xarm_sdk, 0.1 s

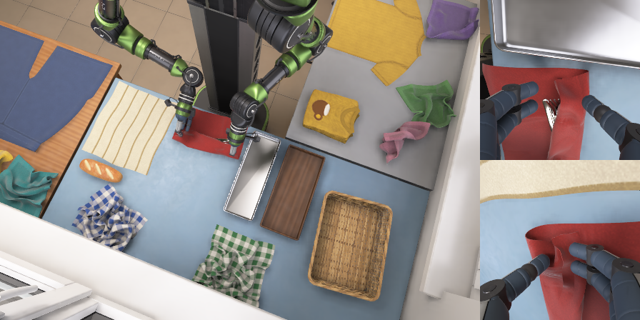R 269 -62 26, 49 0 -87, -87 0 -49, 24, tips 0 -21 146, 12 20 147, -12 20 147. L 254 177 76, 0 -1 -100, 100 4 0, 50, tips 0 34 146, 12 -33 147, -12 -33 147. Base. Camera 583 305 1268, -22 -8 -97, -36 93 1
right.set_servo_cartesian([269.1, -61.7, 26.4, -150.8, 0.0, -90.0])
right.set_gripper_position(161)
right.move_thumb(0.0, -21.0, 145.5)
right.move_index(11.5, 20.3, 146.9)
right.move_middle(-11.5, 19.7, 146.9)
left.set_servo_cartesian([254.4, 177.4, 75.6, 179.9, 0.4, 92.1])
left.set_gripper_position(335)
left.move_thumb(0.0, 34.2, 145.6)
left.move_index(11.5, -32.5, 146.5)
left.move_middle(-11.5, -32.7, 146.6)
base.move(0.0, 0.0, 0.0)

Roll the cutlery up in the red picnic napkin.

right.set_servo_cartesian([268.4, -61.9, 25.5, -152.6, -0.1, -90.0])
right.set_gripper_position(132)
right.move_thumb(0.0, -16.5, 144.0)
right.move_index(11.5, 16.2, 145.9)
right.move_middle(-11.5, 15.7, 145.9)
left.set_servo_cartesian([254.2, 177.7, 75.7, 179.9, 0.4, 92.1])
left.set_gripper_position(339)
left.move_thumb(0.0, 34.4, 145.6)
left.move_middle(-11.5, -32.5, 146.5)
base.move(0.1, 0.0, 0.0)
